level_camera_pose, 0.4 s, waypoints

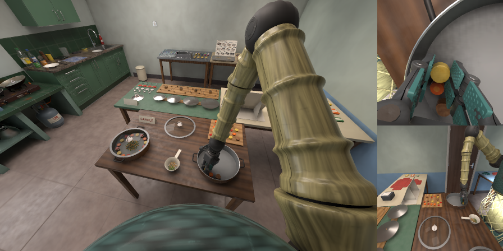R 119 754 397, -14 98 -10, 79 17 59, 28. Camera 802, 0 69 72, 100 0 0
R530689349486598490579517559028

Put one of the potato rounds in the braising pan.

R529692349486598489578518559027
